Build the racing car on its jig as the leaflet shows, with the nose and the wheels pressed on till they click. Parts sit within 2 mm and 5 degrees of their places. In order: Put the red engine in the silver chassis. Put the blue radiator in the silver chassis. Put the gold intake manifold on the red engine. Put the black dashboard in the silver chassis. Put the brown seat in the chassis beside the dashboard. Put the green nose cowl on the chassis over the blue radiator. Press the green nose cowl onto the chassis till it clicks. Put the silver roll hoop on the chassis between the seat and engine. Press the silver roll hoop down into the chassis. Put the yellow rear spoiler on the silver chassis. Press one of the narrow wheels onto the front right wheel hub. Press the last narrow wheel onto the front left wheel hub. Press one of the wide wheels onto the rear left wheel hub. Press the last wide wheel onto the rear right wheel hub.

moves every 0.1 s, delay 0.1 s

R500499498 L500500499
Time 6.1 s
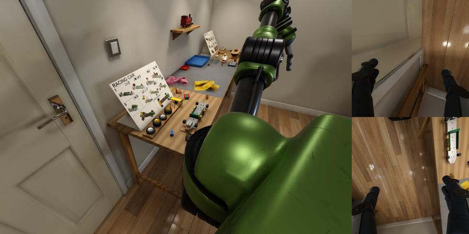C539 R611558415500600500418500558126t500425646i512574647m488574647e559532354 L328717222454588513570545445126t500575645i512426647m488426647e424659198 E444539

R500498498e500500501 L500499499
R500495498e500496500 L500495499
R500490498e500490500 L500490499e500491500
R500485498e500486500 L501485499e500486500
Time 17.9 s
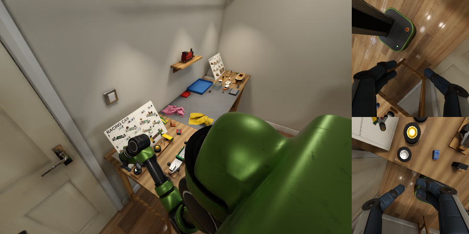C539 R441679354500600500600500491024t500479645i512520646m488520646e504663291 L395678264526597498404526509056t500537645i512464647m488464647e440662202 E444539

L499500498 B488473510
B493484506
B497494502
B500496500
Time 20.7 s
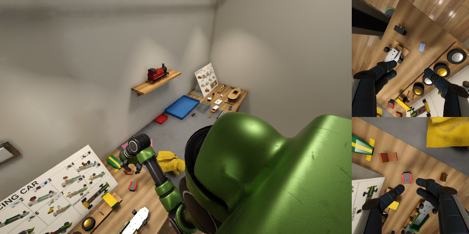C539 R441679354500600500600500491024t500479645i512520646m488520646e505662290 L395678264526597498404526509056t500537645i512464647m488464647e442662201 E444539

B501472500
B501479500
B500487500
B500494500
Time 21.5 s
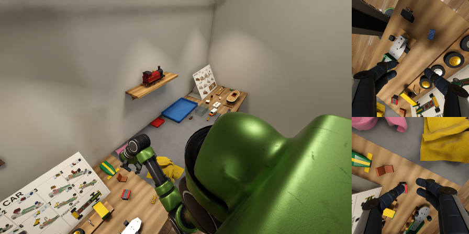C539 R441679355500600500600500491024t500479645i512520646m488520646e507663293 L396679264526596498404526509056t500537645i512464647m488464647e444663204 E444539

hold
hold
hold
hold
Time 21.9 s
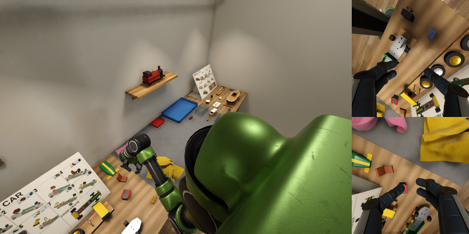C539 R441679354500600500600500491024t500479645i512520646m488520646e507663293 L396678264526597498404526509056t500537645i512464647m488464647e443662203 E444539

E503501
E519508
E548520
E581534
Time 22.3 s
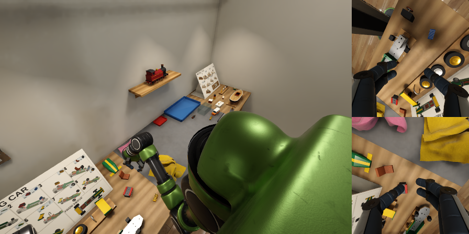C540 R447678357500600500599500487024t500479645i512520646m488520646e510662293 L397678268526597497404526513056t500537645i512464647m488464647e443662206 E447540

E611547
E630555
E635557
E625553
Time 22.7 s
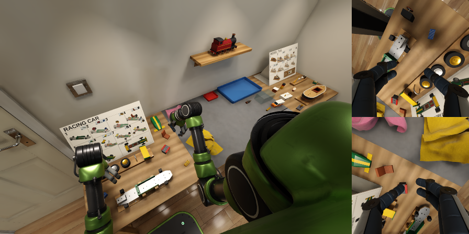C551 R512674368500600500582500443024t500479645i512520646m488520646e539658281 L428673311522597485421526555056t500537645i512464647m488464647e439657235 E474551

E602543
E568529
hold
hold
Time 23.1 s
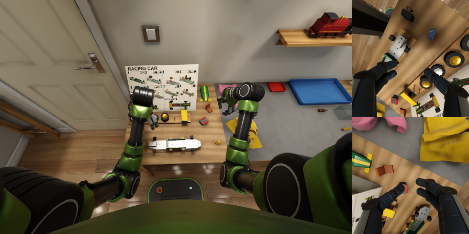C562 R568670352500600500552500414024t500479645i512520646m488520646e557654262 L468670335514597478450526583056t500537645i512464647m488464647e447654261 E498561

hold
hold
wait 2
Rt500499500i500501500m500501500 L502500499
Rt500496500i500504500m500504500 L511502501501500499500
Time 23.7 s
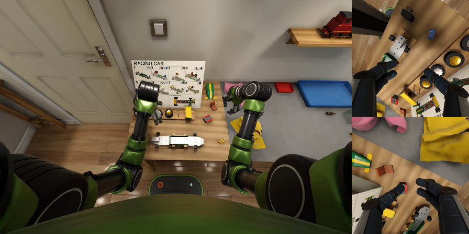C562 R571670350500600500549500413024t500479645i512520646m488520646e558654261 L471670336513597477453526584056t500537645i512464647m488464647e448654262 E500562

Rt500496500 L524504504503500499500
L539508506505500498500
L552510508507500498500
L561513510508500497500
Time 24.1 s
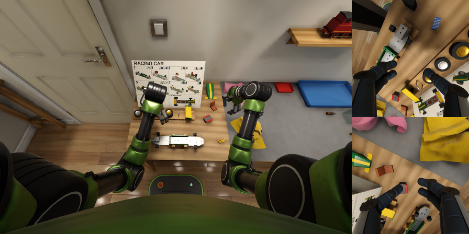C562 R571670350500600500549500413031t500475645i512523647m488523647e558654261 L481672338514597481453524585056t500537645i512464647m488464647e450653263 E500562

L566514511510500496500
L568514511511500495500
L568514511511500495500
L568514511511500495500
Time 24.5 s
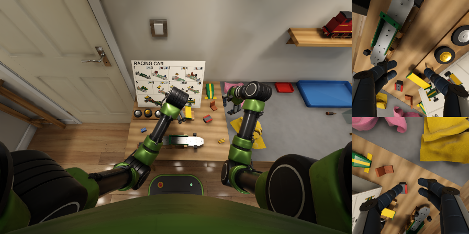C562 R571670350500600500549500413032t500475645i512524647m488524647e558654261 L504677342518598492454515587056t500537645i512464647m488464647e456652265 E500562

L569514511511500495500
L568514511511500495500
L566515511510500495500
L560514510509500496500
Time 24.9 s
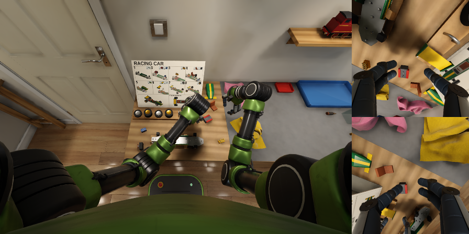C562 R571670350500600500549500413032t500475645i512524647m488524647e558654261 L529682346523597505455506589056t500537645i512464647m488464647e464650268 E500562

L552513509508500497500
L538513506506500497500
L523514504
L510510502
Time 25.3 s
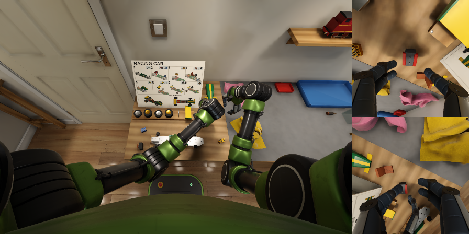C562 R571670350500600500549500413032t500475645i512524647m488524647e557654261 L547688349527595513455501589056t500537645i512464647m488464647e474646271 E500562

L504505500501500499500
hold
hold
L499500499
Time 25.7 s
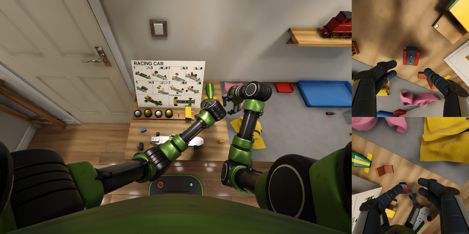C562 R571670350500600500549500413032t500475645i512524647m488524647e557654261 L549690350528595514455500589056t500537645i512464647m488464647e475645271 E500562

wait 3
L498505499
L498512499
L498520499
L499523499
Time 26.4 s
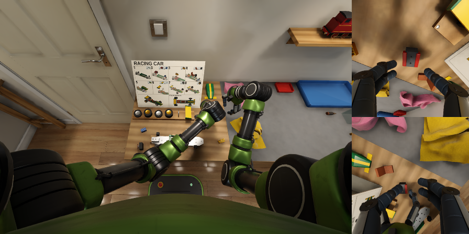C562 R571670350500600500549500413032t500475645i512524647m488524647e557654261 L549692350528595514455500589056t500537645i512464647m488464647e475645271 E500562

L499521499
L499515499
L499508499
hold
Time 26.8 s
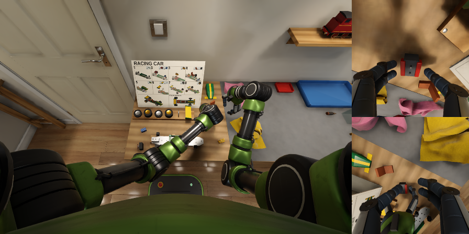C562 R571670350500600500549500413032t500475645i512524647m488524647e557654261 L549699350528595514455500589056t500537645i512464647m488464647e475645271 E500562

hold
hold
Lt500496500i500505500m500505500
Lt500495500
Lt500495500i500505500m500505500
